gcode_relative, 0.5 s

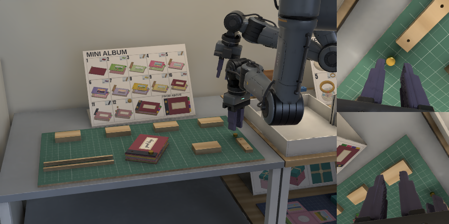R 278 -262 191, 17 0 -99, -99 0 -17, 22. L 207 -101 57, 0 0 -100, 53 85 0, 26. Base. Camera 80 1380 702, 23 -90 -37, -97 -24 -1

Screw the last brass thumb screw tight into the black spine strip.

T2 G91 G1 X-1.1 Y-2.0 Z-3.2 A0.2 B0.0 C1.2 S25.9
